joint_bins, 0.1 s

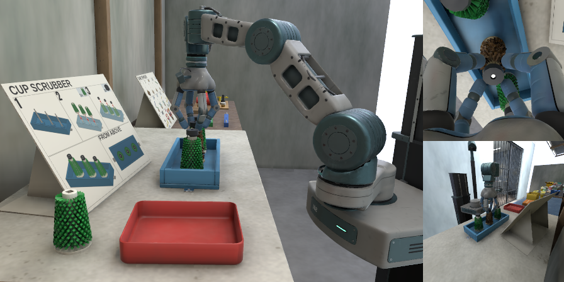R joints -39 94 38 52 37 90 -10, 414 -301 136, 0 0 -100, 13 -99 0, 41, tips 0 -30 157, 30 0 157, 0 30 157, -30 0 157. Torso joints 463. Base. Camera 640 713 329, -26 -94 -23, -97 26 2

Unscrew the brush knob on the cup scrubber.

134 120 128 128 146 129 153 64 128 128 128 128 128 128 128 128 128 128 128 128 128 128 128 128
